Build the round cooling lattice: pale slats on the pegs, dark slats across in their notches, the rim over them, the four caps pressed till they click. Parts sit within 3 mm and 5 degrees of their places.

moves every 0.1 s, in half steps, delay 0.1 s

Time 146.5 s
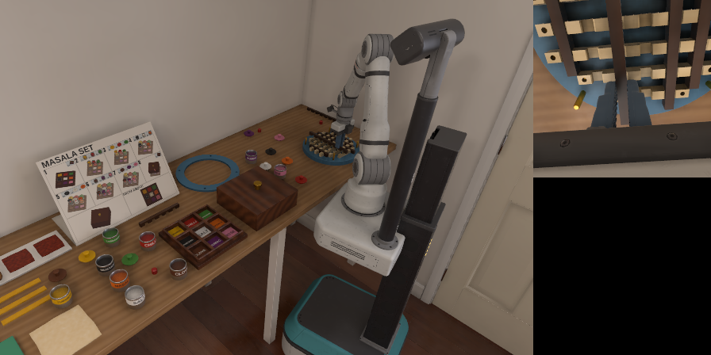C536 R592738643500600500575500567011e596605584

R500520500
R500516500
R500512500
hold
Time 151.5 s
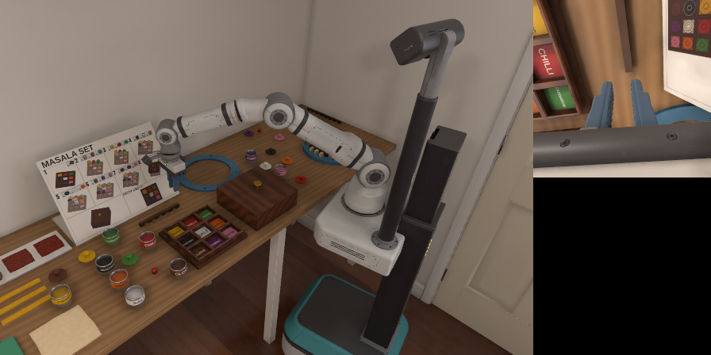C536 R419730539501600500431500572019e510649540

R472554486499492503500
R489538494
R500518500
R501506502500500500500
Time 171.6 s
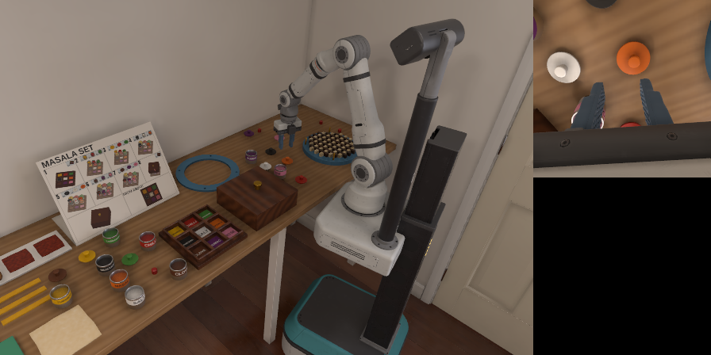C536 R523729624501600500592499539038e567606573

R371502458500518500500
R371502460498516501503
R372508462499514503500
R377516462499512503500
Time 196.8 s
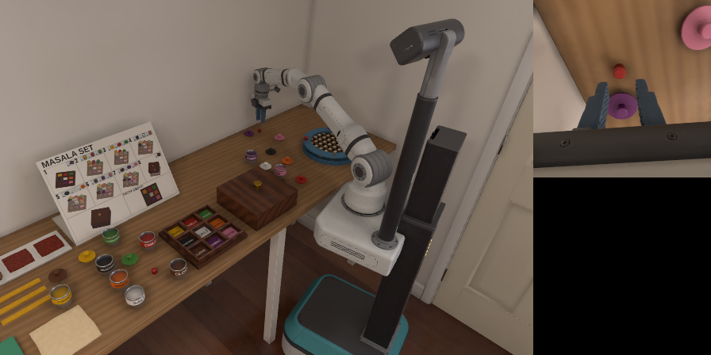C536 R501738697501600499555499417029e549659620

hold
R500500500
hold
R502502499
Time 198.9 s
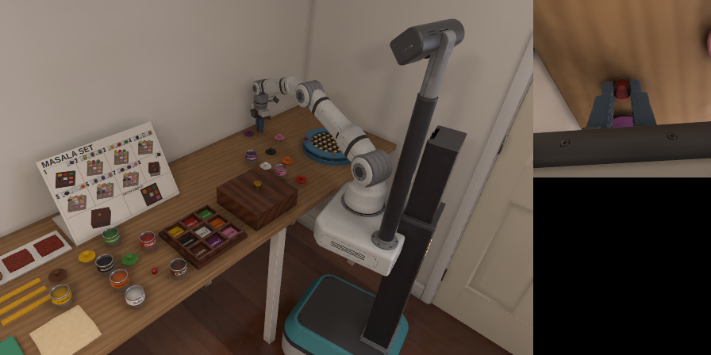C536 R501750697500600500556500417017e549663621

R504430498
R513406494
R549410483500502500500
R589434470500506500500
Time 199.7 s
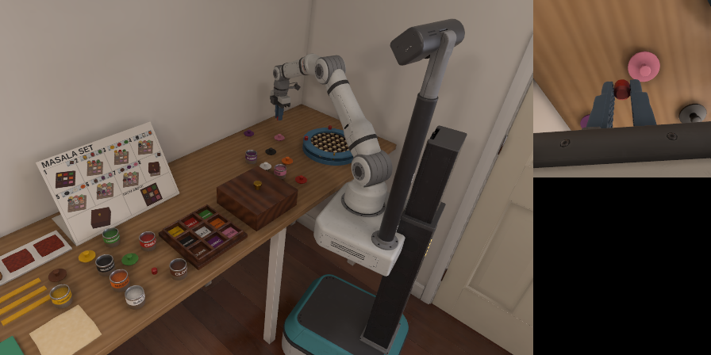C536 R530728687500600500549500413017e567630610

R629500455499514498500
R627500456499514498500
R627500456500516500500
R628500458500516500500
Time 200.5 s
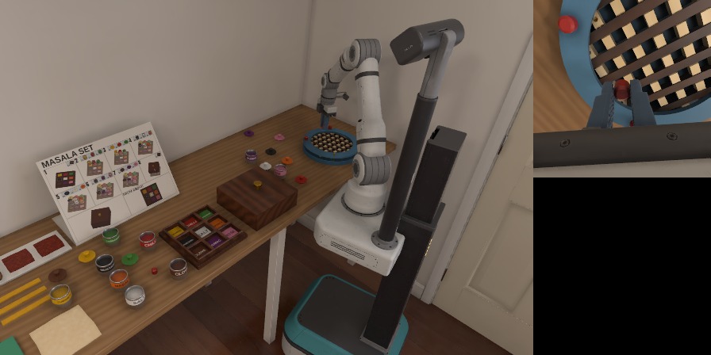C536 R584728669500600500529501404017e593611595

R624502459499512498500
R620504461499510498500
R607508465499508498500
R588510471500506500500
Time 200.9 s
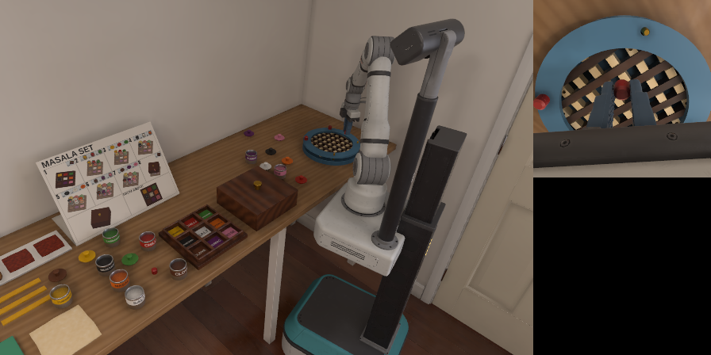C536 R609729661500600500522500402017e603608590

R557514482
R531514491
R512508497499500498500
R504502498
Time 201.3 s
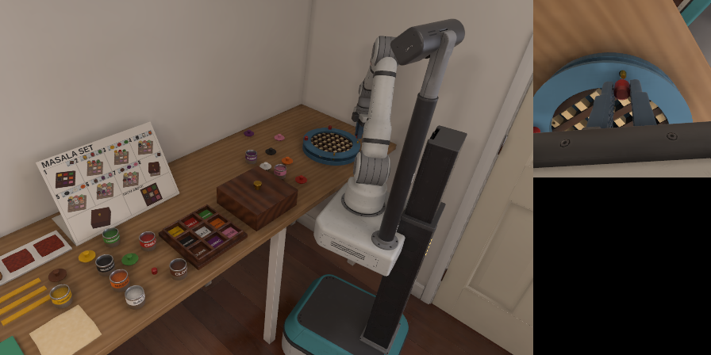C536 R617732658500600500521500402017e607608590

hold
R500500500
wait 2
R503510501
R503520501
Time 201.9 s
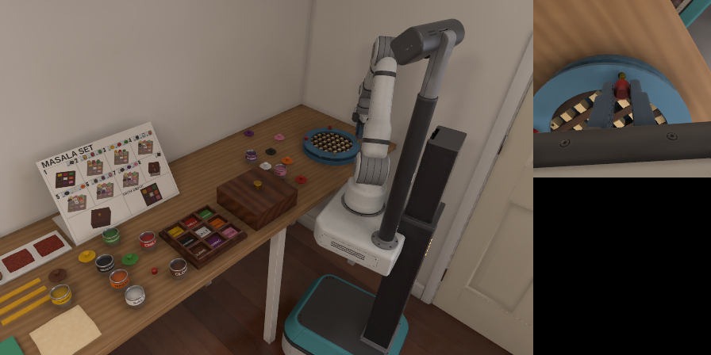C536 R617732658500600500521500402017e607609590

R503524501
R502520499
R502518499
R500518500
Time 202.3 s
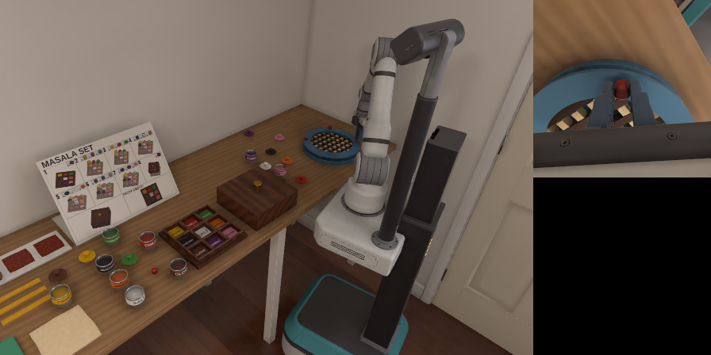C536 R618737658500600500521500402017e607610593

R500516500
R500514500
hold
hold
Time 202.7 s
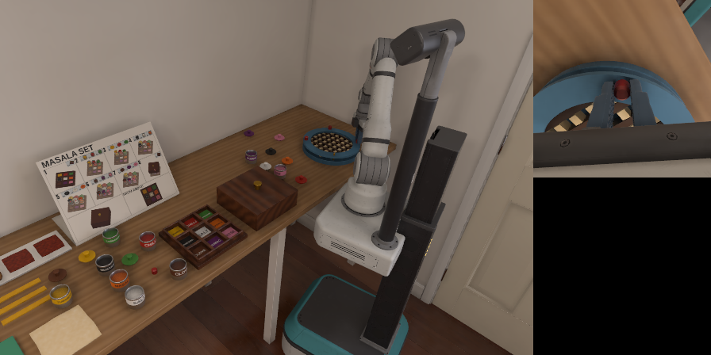C536 R618738658500600500521500402017e608611594

R500504500
R500498500
R500496500
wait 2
R500496500500500500510
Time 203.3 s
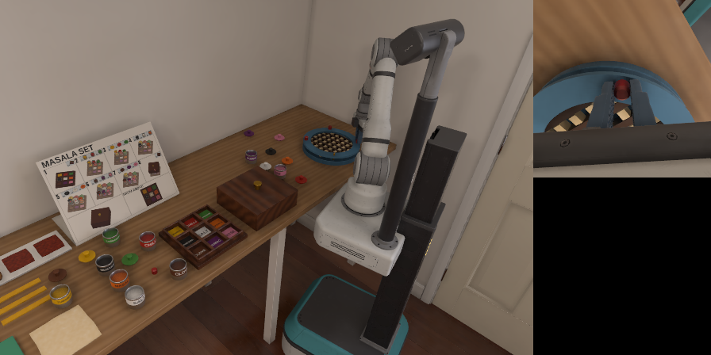C536 R618738658500600500521500402017e607611594

R500496500500500500509
hold
hold
hold
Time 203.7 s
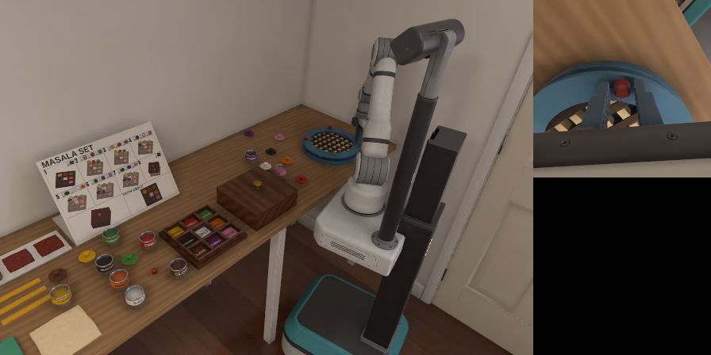C536 R618738658500600500521500402026e607611594

R500500500
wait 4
R500486500
R500474500
R500470500
R500476500
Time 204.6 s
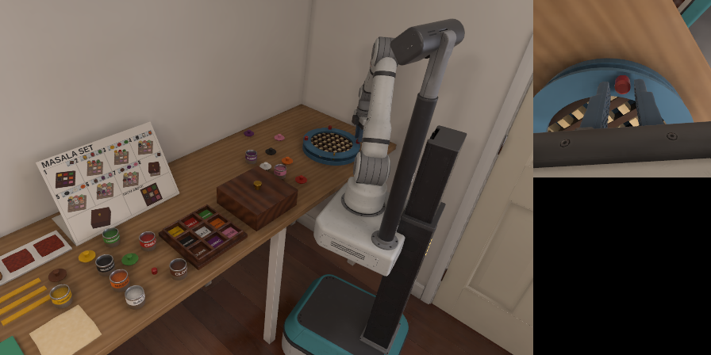C536 R618734658500600500521500402026e607609591

R500484500
hold
hold
hold
B497500503
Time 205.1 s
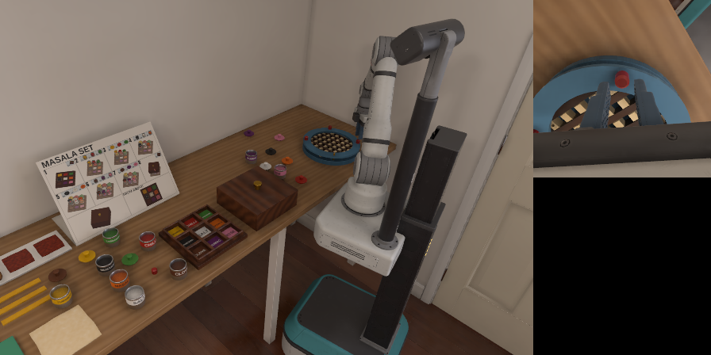C536 R618732658500600500521500402026e607608590

B489500513
B478499529
R502498499 B467499546
B458499558
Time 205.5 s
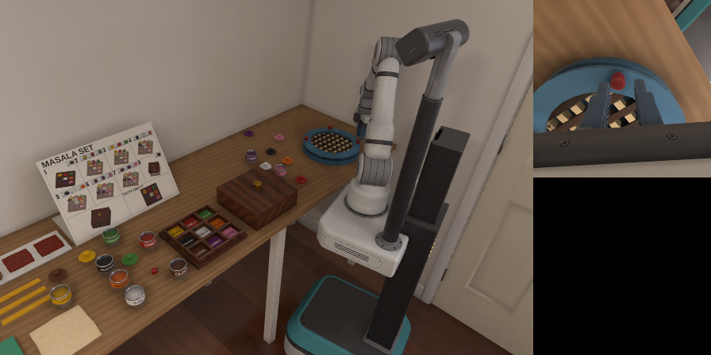C536 R618732655500600500524500403026e611608586

R497500499 B452498571
B451498578
B453498580
B458497577
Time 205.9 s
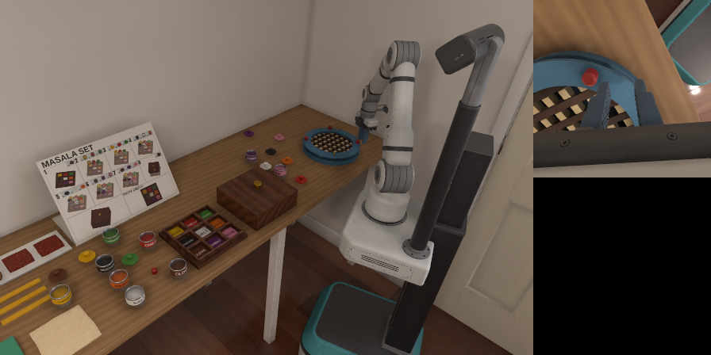C536 R619731645500600500537500407026e621608575

B467496565
B479496547
B491495524
R499502503
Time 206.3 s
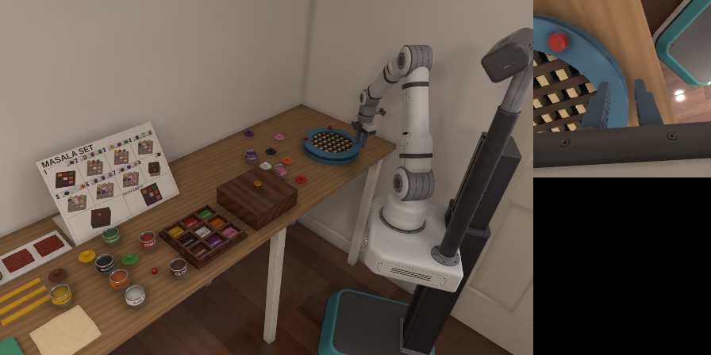C536 R612731636500600500550500413026e623608568

R504502505
hold
hold
hold
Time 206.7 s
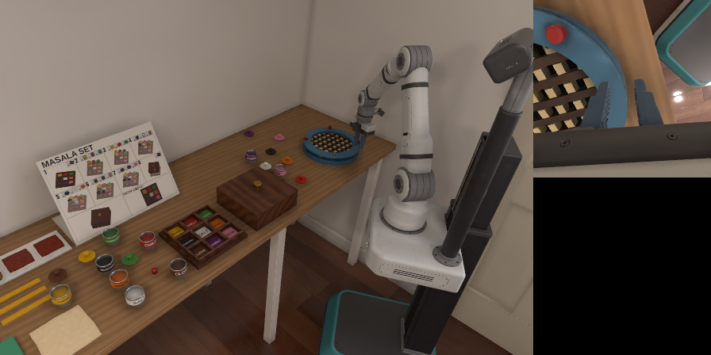C536 R612732636500600500550500413026e623608569

hold
hold
hold
B501500501
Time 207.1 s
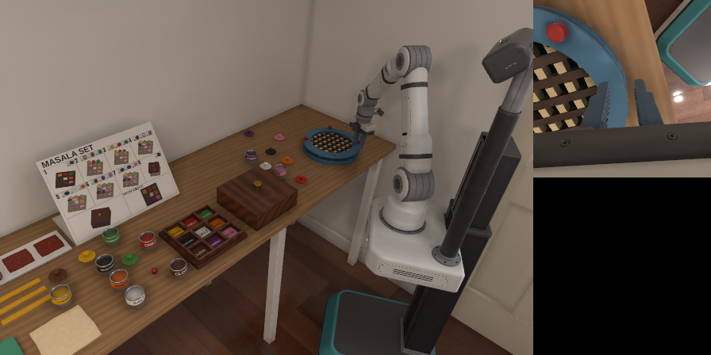C536 R612732637500600500550500413026e623608569

B506500505
B514500513
B524501524
B534502538
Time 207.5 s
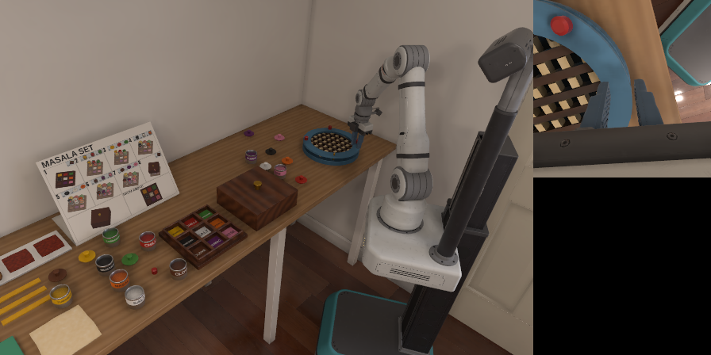C536 R607732638500600500550500413026e616608570

R494500501 B542503550
R496500500 B545503558
B546504562
B543505561
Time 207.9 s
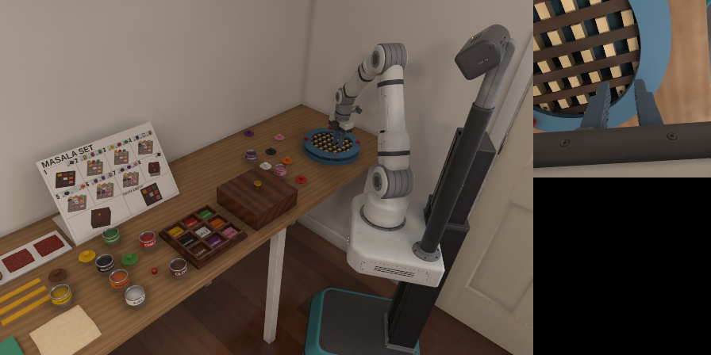C536 R581732639500600500556500417026e594608572

B536506556
R502500499 B527506545
B515507528
hold
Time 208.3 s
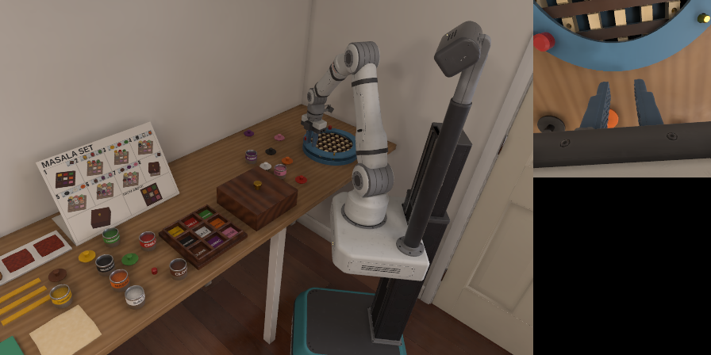C536 R554732636500600500565500424026e578608572

R507498501
hold
hold
hold
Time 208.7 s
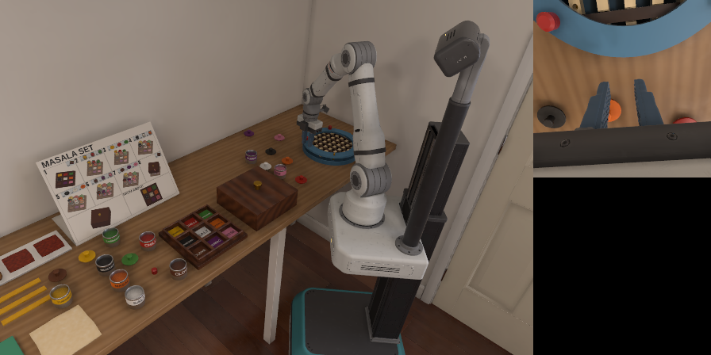C536 R554732636500600500566500425026e578608572

hold
R496486495 B500500500
R488472488
R469462463500498500500
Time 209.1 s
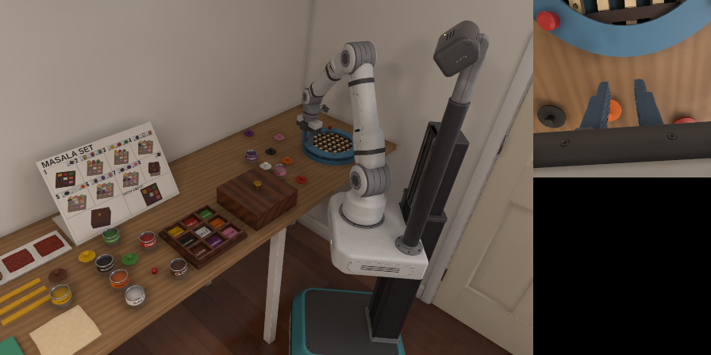C536 R553730636500600500566500425026e578607569

R446464441500496500500
R425476422500494500500
R415488410500492500500
R413496405498490501500
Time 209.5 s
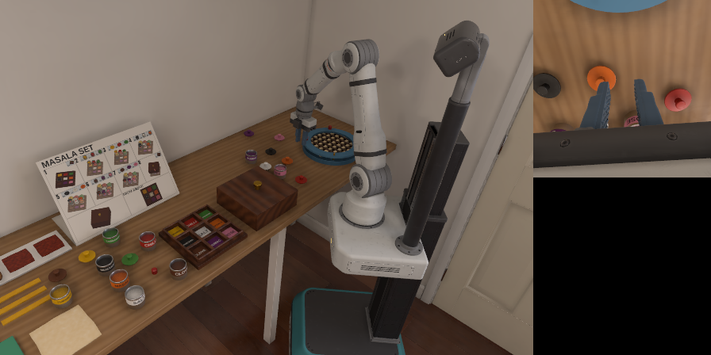C536 R541724623500600501568500427026e575603559

R410498404498490501500
R410500404498490501500
R410500404498490501500
R411500406498488501500
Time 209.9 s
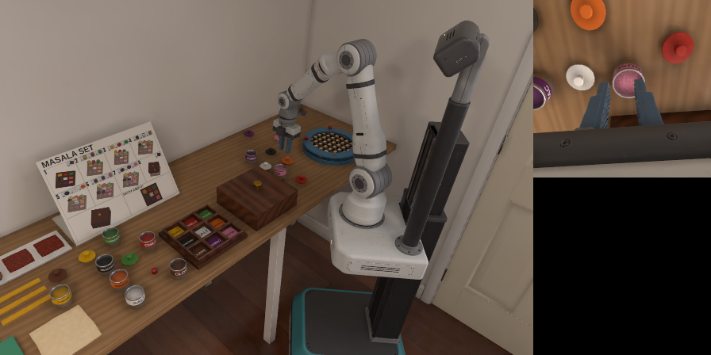C536 R522723603501600500573500432026e569602550

R411500406498488501500
R410502404499488503500
R410500404499488503500
R412500403498488501500
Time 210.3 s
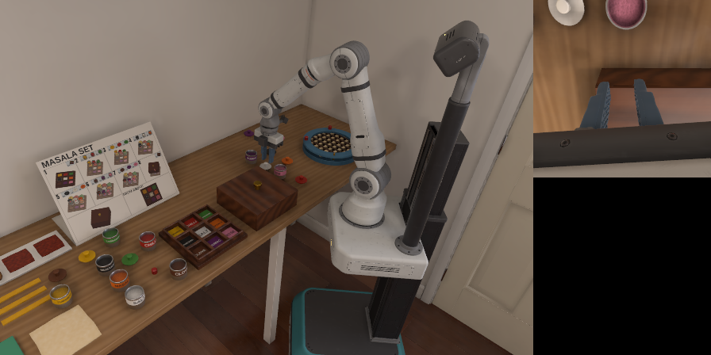C536 R504723583500600500579500438026e562603544

R412500403498486501500
R413500400498486501500
R415500399498486501500
R418500396498486501500
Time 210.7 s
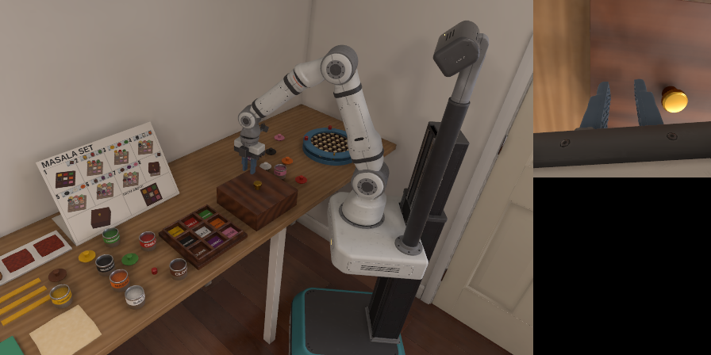C536 R486723562500600500584500446026e553605538

R420500395498486501500
R423500394500486500500
R423500394500486500500
R424500391499486503500
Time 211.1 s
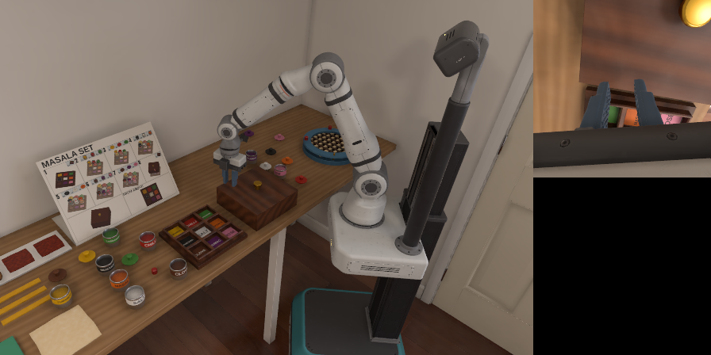C536 R469723540501600501589500455026e543610530

R428500389499486503500
R430500389498488501500
R430500389498488501500
R430500389498488501500
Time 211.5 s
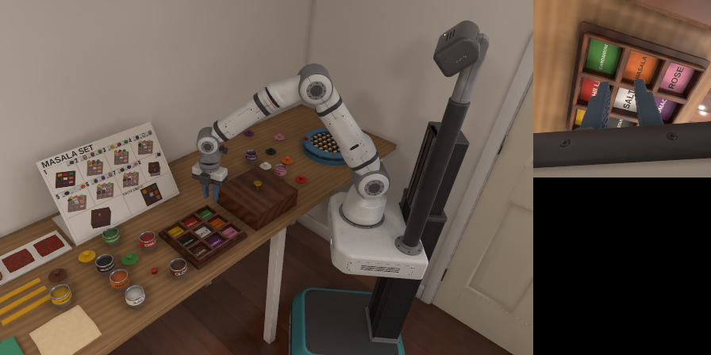C536 R454723517500600501593500463026e533617520

R430500389498488501500
R430500389498488501500
R430502389500488500500
R433502390500490500500
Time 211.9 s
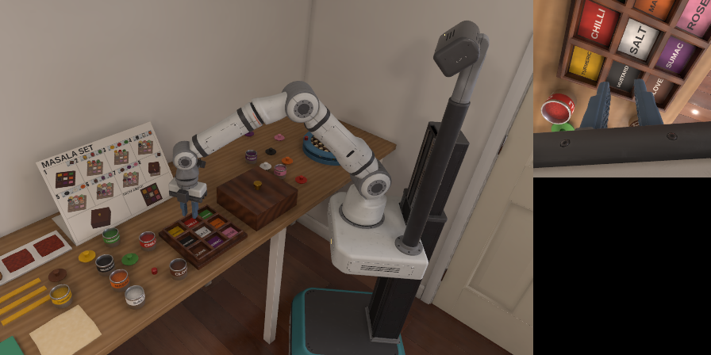C536 R440723494500600500596500472026e522628509

R433508390498492501500
R434522393498492501500
R438540403499492503500
R453556427499494503500
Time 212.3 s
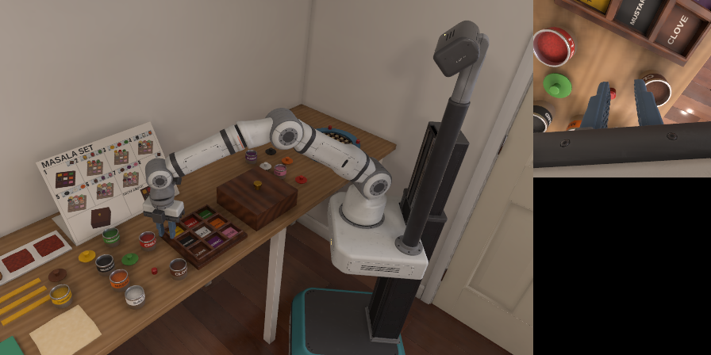C536 R426726471501600500598499478026e511648497

R471562454498496501500
R487550480
R495534493500498500500
R498516501
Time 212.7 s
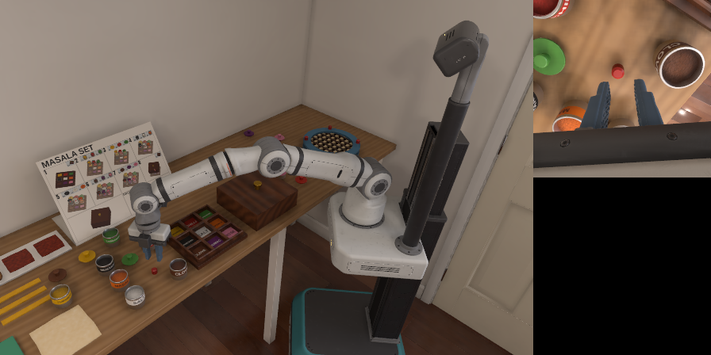C536 R421738463501600500598499480026e507660493

hold
hold
hold
R498512501
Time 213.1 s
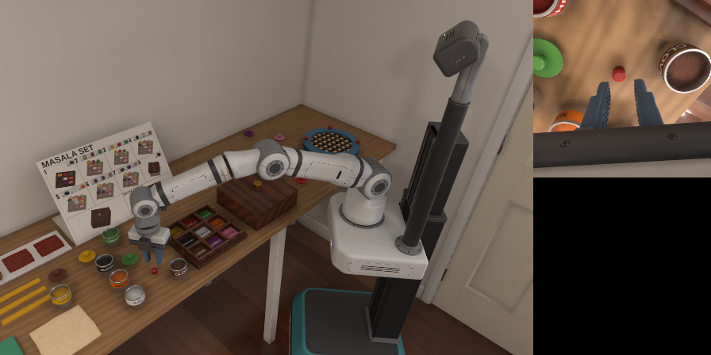C536 R420739463500600500598500481026e506660493

R496528500
R494544501
R494546501
R498540501
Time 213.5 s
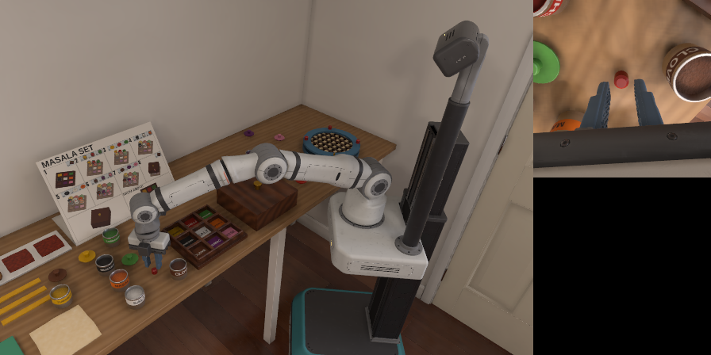C536 R419747463501600500598499481026e505665493

R500526500
hold
R500502500
R500500500
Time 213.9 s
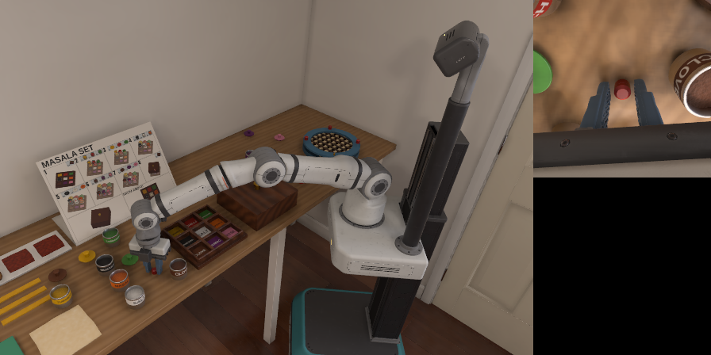C536 R419750463500600500598500481026e504667493

R500500500500500500474
hold
hold
hold
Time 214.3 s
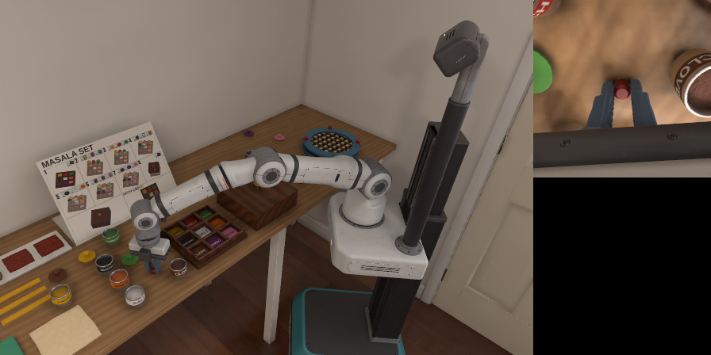C536 R419751463500600500598500481017e504667493

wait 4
R500484500
R503464501
R503432501
R506406504
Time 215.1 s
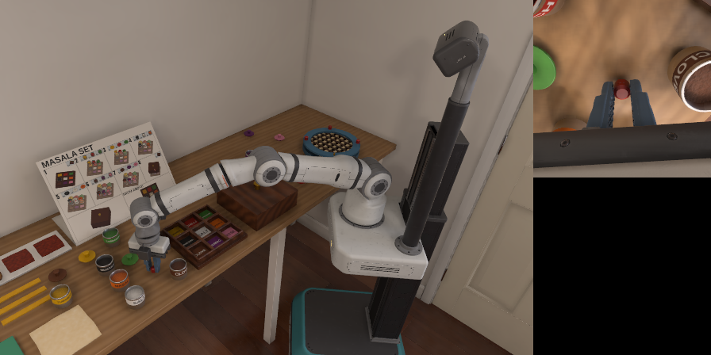C536 R420746463500600500598500481017e505663493

R524394520
R551400541
R577428562500498500500
R594460575
